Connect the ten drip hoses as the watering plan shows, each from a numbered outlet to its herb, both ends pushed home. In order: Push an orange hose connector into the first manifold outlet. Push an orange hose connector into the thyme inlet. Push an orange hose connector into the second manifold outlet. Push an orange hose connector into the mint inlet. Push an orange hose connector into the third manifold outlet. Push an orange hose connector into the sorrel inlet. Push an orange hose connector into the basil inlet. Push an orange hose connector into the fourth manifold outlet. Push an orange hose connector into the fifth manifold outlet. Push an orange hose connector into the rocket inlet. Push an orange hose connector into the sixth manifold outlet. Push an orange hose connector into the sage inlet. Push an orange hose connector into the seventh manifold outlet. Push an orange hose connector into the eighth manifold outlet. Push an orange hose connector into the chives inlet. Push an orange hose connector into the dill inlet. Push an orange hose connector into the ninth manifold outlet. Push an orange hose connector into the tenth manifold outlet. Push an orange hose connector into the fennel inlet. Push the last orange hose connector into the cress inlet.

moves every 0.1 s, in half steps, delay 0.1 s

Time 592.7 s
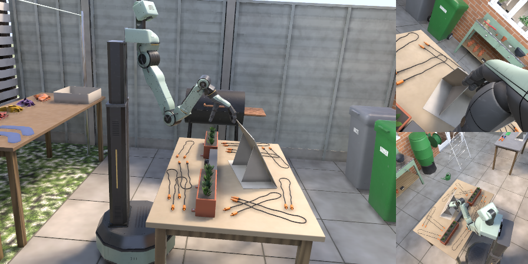C517 R546626735500600500600500509115t519487648i527625649m505626650r484626645e469633759

hold
Rm500498500
Ri497500500m500477498r500488501
Ri495500500m501448482r500451492
Ri493500499m502435455r502430465
Rm502452449r503439437
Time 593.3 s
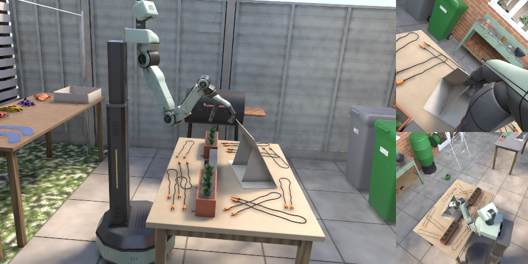C517 R546626735500600500600500509100t519487648i524624649m506587641r483594644e469633759

Rm502479463r504471444
Rm501495485
Rm501498492r500500491
Ri499500500m500499494
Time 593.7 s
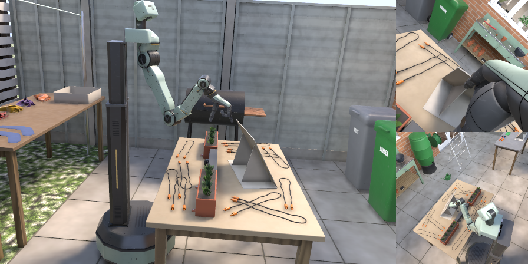C517 R546626735500600500600500509081t520487647i520621650m508553595r487549581e469633759

R497508495498496501500t500503501i500497500
R494524485495490503500t500507501i500494500
R490546476491482505500t500510501i500491500
R484568470487476505500t500511501i500491500
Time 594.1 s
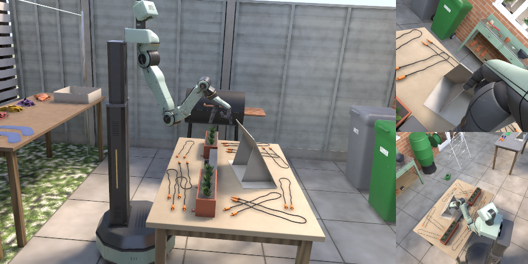C517 R545630733499600497599502514073t520492649i520615650m508552589r487549580e468634759

R475588468483470506500t500510500i500490500
R464600469480462508500t500511500i500489498
R453598475476456506500t500510500i500489492
R442592480471450506500t500508497i501490486
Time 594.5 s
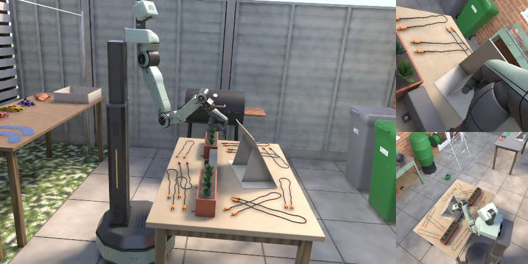C517 R538650725496598483592511539052t520505649i520602649m508552589r487549580e460638762

R433580492468444508500t500509491i502491483
R425562507465440507500t501510485i502491488
R423540526464436505500t502510483i502491494
R426516545465434502500t502509488i501491499
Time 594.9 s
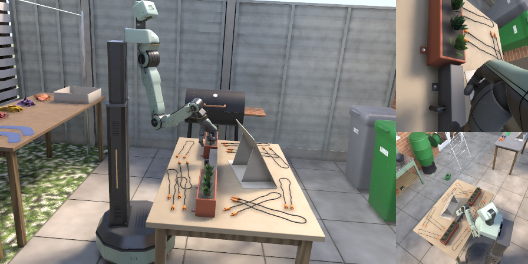C517 R523666724505591459566528569033t521518638i522588631m508552589r487549580e448643770

R434496568464434500500t501509494i501495500
R442480588463434499500t500510498i500496500
R457472592468440499500t500503500i501495498m500500499r500500498
R476476584474450498500t500495500i500499500m500501500r500500499
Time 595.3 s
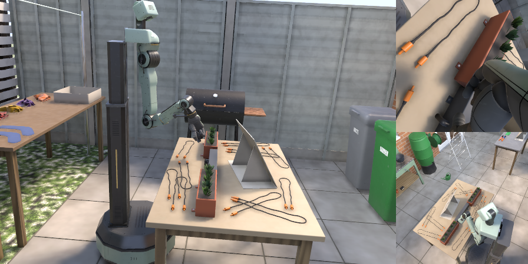C517 R510664739531577444527549583018t522529629i523581631m508552589r487549580e431647785

R491486561482460496500t500496499
R498496535488470495500t500501500m500500501r500500501
R501502515494482497500t500505500
R501502506t500505500
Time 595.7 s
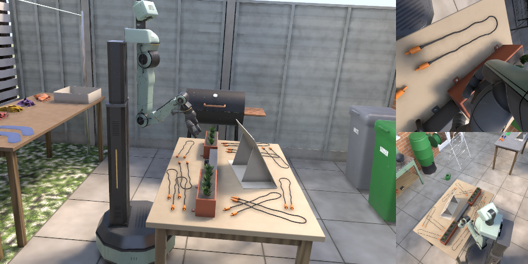C517 R509661751548568445506560580020t522527629i523581631m508553590r487549580e420647792

R501500502500498500500t501505498i501495498m500500499r500500499
Rt501511496i502488495m500500496r500500496
Rt500501500i500501500m500501500r499500500
R500496500m500500501r500500501
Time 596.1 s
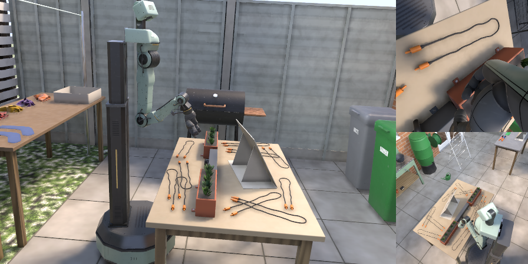C517 R509661751550568446505560580008t523536627i524573628m508552587r487549578e419647792

R500486500e500488500
R500474500e498472501
R500462500e500462500
R500452500e505460497
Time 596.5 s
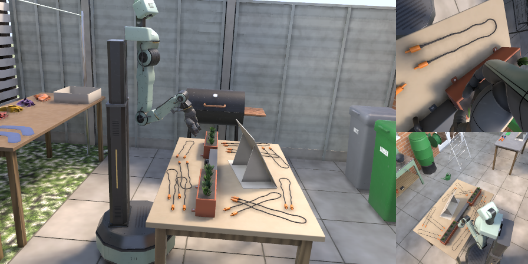C517 R509657751549568446505560580015t522532628i523581630m508552589r487549579e419644792

R500448500e507460496
R500456500e504460498
R500460500e500460500
R500462500e498460501
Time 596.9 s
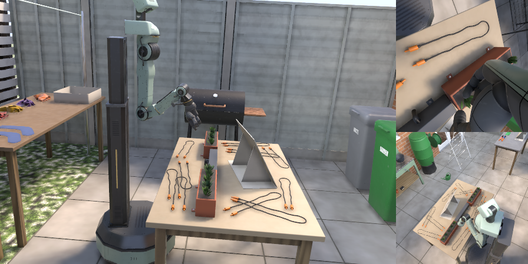C517 R509646751549568446505560580015t522532628i523581630m508552589r487549579e420635791

R500462500e498460501
R500462500e498460501
R500460500e498460501
R500460500e500460500
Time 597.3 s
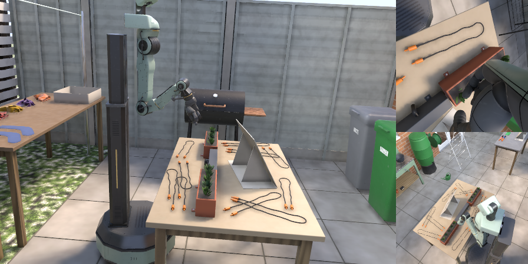C517 R509637751549568446505560580015t522532628i523581630m508552589r487549579e420626791

R500462500e498460501
R500464500e496460502
R500472500e493460504
R500484500e493472504
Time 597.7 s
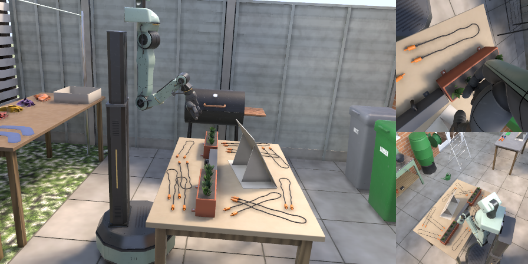C517 R509629751549568446505560580015t522532628i523581630m508552589r487549579e420617791

hold
hold
hold
hold
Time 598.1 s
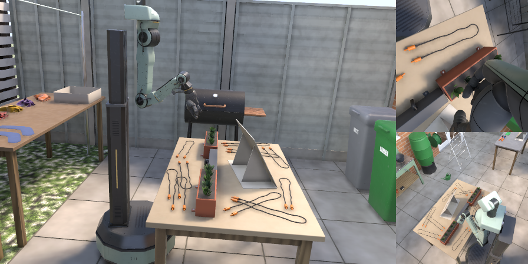C517 R509628751549568446505560580015t522532628i523581630m508552589r487549579e419614792

hold
B500500498
B499500494
B497500487
R500498500 B496500480
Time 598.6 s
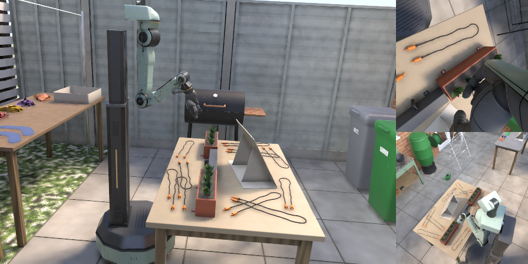C517 R509628750549568445506560580015t522532628i523581630m508552589r487549579e419614792

B495500474
B493500467
R499500498 B492500461
B491500456
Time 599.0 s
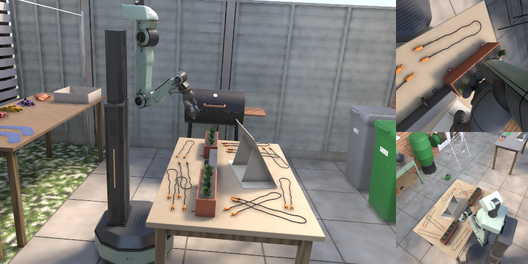C517 R503628742545568442512560579015t522532628i523581630m508552589r487549579e417614791

B490500451
B489501447
B489501443
B488501440
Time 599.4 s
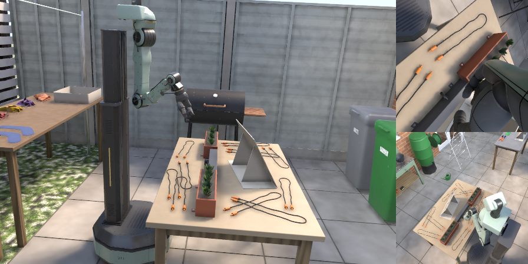C517 R491628728535568436523560576015t522532628i523581630m508552589r487549579e413614789

B487501437
B487501435
B487501434
B486501433
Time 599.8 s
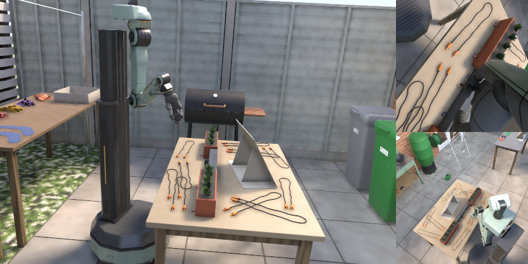C517 R473628713522568430538560571015t522532628i523581630m508552589r487549579e408614788

B486501433
B486501433
B487501435
B487501437
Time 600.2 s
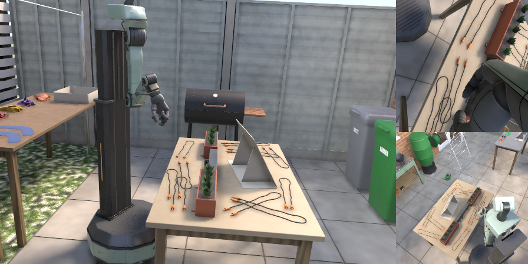C517 R450628701507568427551560561015t522532628i523581630m508552589r487549579e402614787

R500500500 B488501439
B489501443
B489501447
B490501452
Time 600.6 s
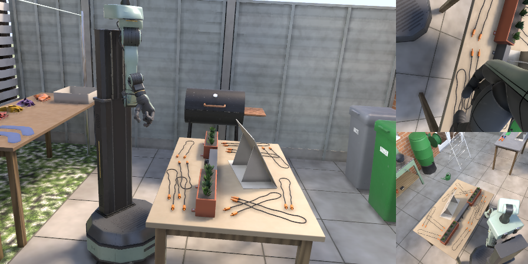C517 R427628694494568427562560550015t522532628i523581630m508552589r487549579e397614788

B491501456
B492501462
R502500500 B494501468
B495501474
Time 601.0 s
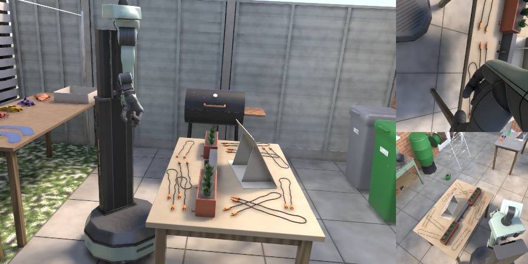C517 R410628692484568428568560541015t522532628i523581630m508552589r487549579e393614789

B496500480
R502500500 B497500486
B499500493
B501500496
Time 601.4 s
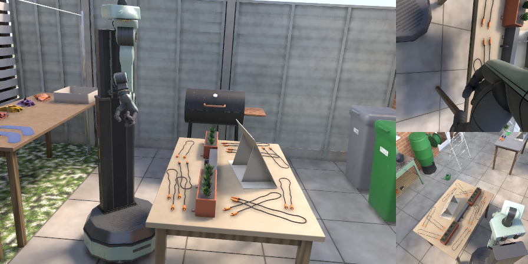C517 R402628692479568430571560537015t522532628i523581630m508552589r487549579e391614790

B503500492
R502500498 B506500483
B509500475
R498500498 B512500467
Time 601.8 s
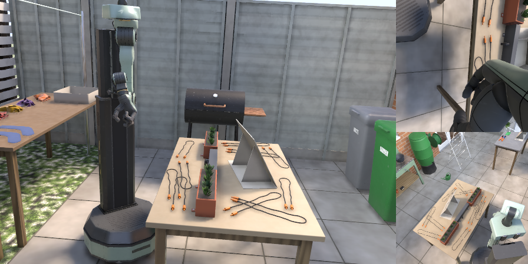C517 R400628690477568430572560535015t522532628i523581630m508552589r487549579e392614789

B515500460
B517500454
B519499448
B521499443
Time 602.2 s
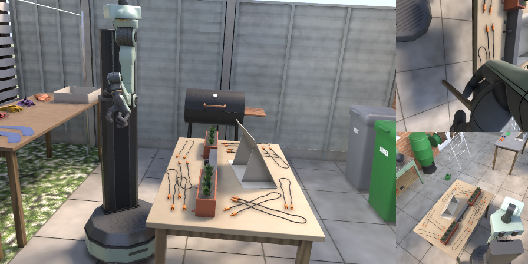C517 R391628683469568433575560526015t522532628i523581630m508552589r487549579e394614782

B523499439
B524499436
B525499433
B525499431
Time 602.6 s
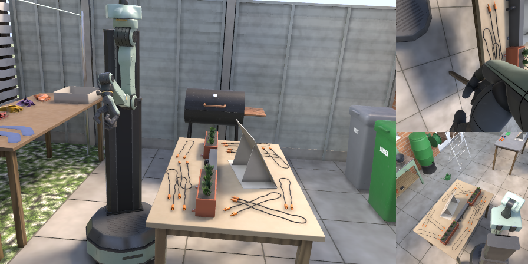C517 R376628675458568440579560513015t522532628i523581630m508552589r487549579e396614771

R498500501 B525498430
B525498431
B524498435
B523498438
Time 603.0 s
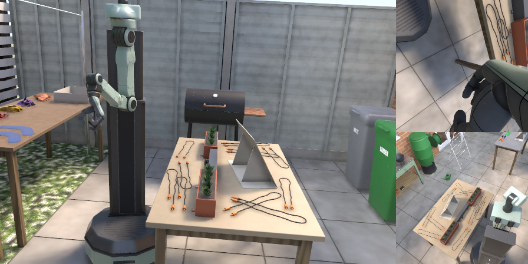C517 R356628669447568450580560496015t522532628i523581630m508552589r487549579e396614759

B522499442
B520499448
B518499453
B516499459
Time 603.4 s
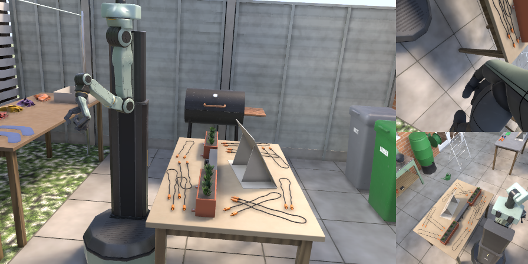C517 R338628666439568460578560482015t522532628i523581630m508552589r487549579e393614749

B513499466
R502500499 B510499474
B507499483
R503498500 B504500491
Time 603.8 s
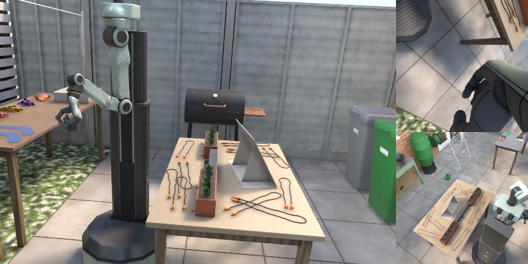C517 R327628667435568467576560474015t522532628i523581630m508552589r487549579e391614743

hold
B501500504
B503500509
B506500514
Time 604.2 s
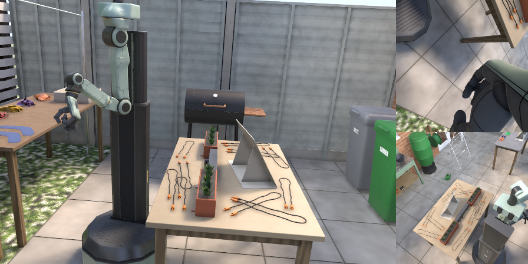C517 R326628666434568468575560473015t522532628i523581630m508552589r487549579e391614741

B508500518
B510500523
B512500527
B514500531
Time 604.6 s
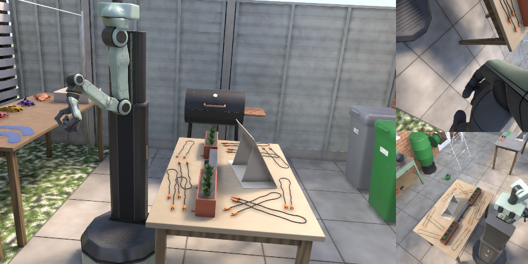C517 R330628660436568464577560477015t522532628i523581630m508552589r487549579e391614738

B516500536
B518500540
B520500544
R502500499 B521501547
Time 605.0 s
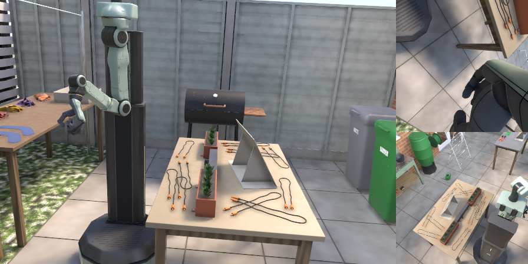C517 R340628647440568458579560485015t522532628i523581630m508552589r487549579e392614732

B523501551
B524501553
B525501556
B527501560
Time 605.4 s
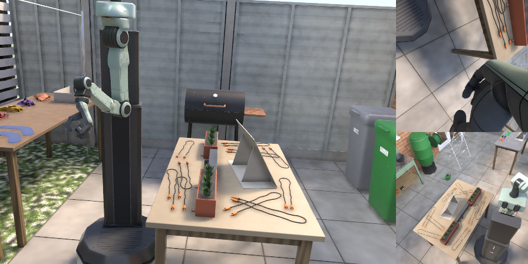C517 R356628631447568449580560497015t522532628i523581630m508552589r487549579e394614722

B528501563
B529502565
R502500499 B530502566
B531502567
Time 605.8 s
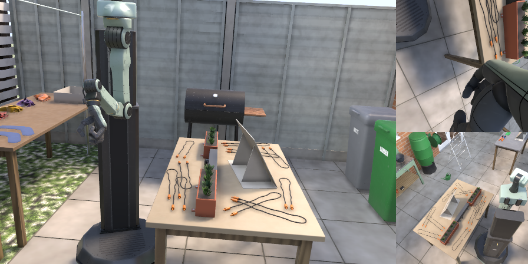C517 R379628615458568440579560512015t522532628i523581630m508552589r487549579e399614712

B531502568
B531502569
B531502570
B532502571
